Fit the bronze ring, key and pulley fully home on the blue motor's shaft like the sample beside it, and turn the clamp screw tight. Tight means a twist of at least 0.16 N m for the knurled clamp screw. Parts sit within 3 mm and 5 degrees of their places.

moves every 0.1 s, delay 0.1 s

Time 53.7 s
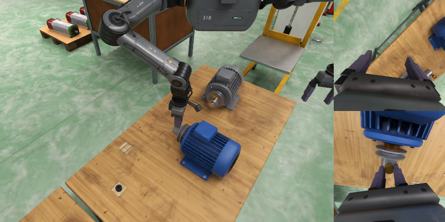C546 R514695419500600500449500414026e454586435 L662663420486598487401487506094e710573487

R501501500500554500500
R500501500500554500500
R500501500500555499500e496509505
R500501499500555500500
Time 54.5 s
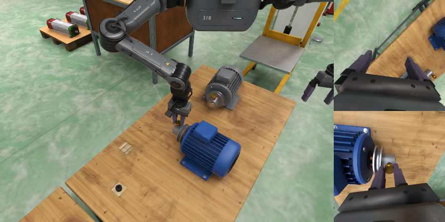C546 R514695419500600500418500558026e451594439 L662662420486598487401487506094e710573487

R500501500500555500500
R500501500500555500500
R500501500500554499500e497508505
R500501500499554500500
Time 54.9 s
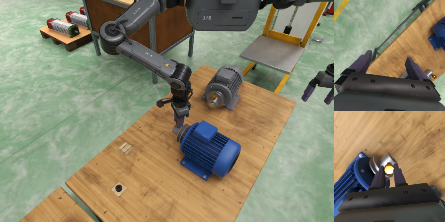C546 R514695419500600500487500599026e450598440 L662662420486598487401487506094e710573487

R500501500499554500500
R499501500500554500500e498504503
R499501500500555500500e500497499
R499501500500555500500
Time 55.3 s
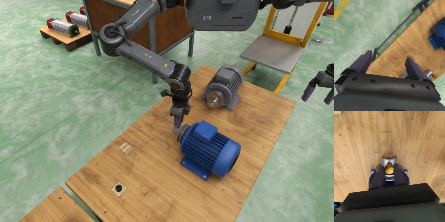C546 R514695419500600500565500576026e450599441 L662662420486598487401487506094e710573487

R500501500500554500500e499504502
R500501500500554500500
R500501500500551500500
R500501500500532500500
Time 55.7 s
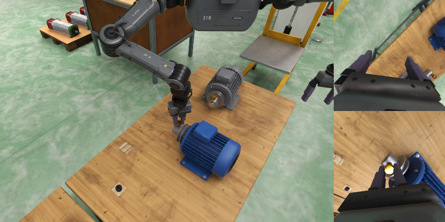C546 R514695419500600500600500507026e449602442 L662662420486598487401487506094e710573487

R500501500500511500500
R500501500500502500500
hold
hold
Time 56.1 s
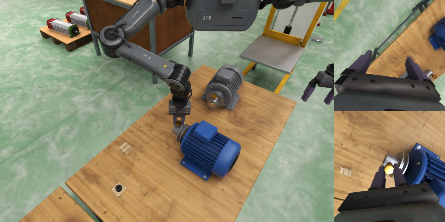C546 R514695419500600500600500496026e449602443 L662662420486598487401487506094e710573488

R500501500500499500510
R500501500500499500508
hold
R500501500500495500500
R500501500500476500500e501494497
R500500500500456500500
R500499500500447500500
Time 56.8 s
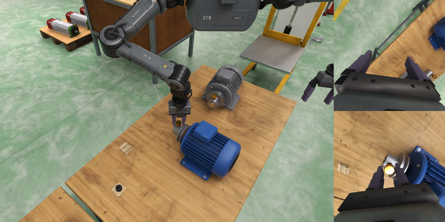C546 R514695419500600500598500521034e450600442 L662662420486598487401487506094e710573487

R500500501500446500500
R501500500500446500500e500491496
R500500500500445500500
R500499499500445500500
